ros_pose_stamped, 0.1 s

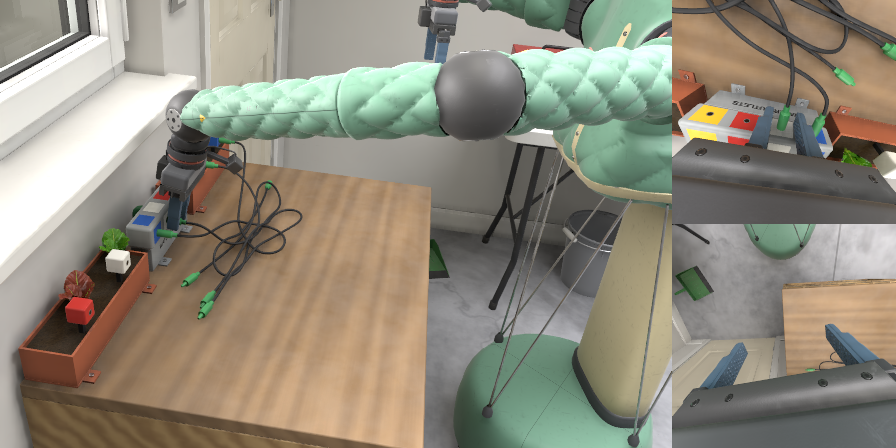R 483 -79 302, 0 0 -100, 0 100 0, 110. L 983 256 78, 17 -3 -98, 17 98 0, 30. Camera 777 1308 710, -7 -86 -51, -100 4 8
right_pose: {position: {x: 0.4826, y: -0.0793, z: 0.3020}, orientation: {x: 0.000, y: -1.000, z: 0.001, w: 0.001}}
right_gripper: {position: 0.1100}
left_pose: {position: {x: 0.9834, y: 0.2557, z: 0.0783}, orientation: {x: 0.088, y: 0.992, z: -0.006, w: 0.087}}
left_gripper: {position: 0.0296}

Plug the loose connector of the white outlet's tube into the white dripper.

right_pose: {position: {x: 0.4826, y: -0.0792, z: 0.3020}, orientation: {x: 0.000, y: -1.000, z: 0.001, w: 0.001}}
left_pose: {position: {x: 0.9808, y: 0.2569, z: 0.0849}, orientation: {x: 0.088, y: 0.992, z: -0.006, w: 0.087}}
